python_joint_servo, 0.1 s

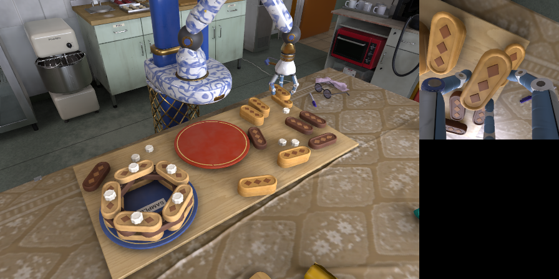R joints -42 30 0 113 0 37 -36, 373 288 100, 0 1 -100, 21 98 1, 67, tips 0 -43 147, 36 21 146, -35 21 146. Torso joints 512. Base. Camera 1100 -638 706, -64 45 -62, 58 81 -1
arm.servo_j([-0.741, 0.519, 0.002, 1.970, 0.004, 0.647, -0.622])
arm.gripper.move(0.067)
arm.move_thumb(0.000, -0.043, 0.147)
arm.move_index(0.036, 0.021, 0.146)
arm.move_middle(-0.035, 0.021, 0.146)
torso.move(0.512)
base.move(0.000, 0.000, 0.000)

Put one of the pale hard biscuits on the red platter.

arm.servo_j([-0.645, 0.483, -0.028, 2.026, 0.023, 0.635, -0.650])
arm.gripper.move(0.053)
arm.move_thumb(0.000, -0.036, 0.146)
arm.move_index(0.029, 0.017, 0.145)
arm.move_middle(-0.029, 0.017, 0.145)
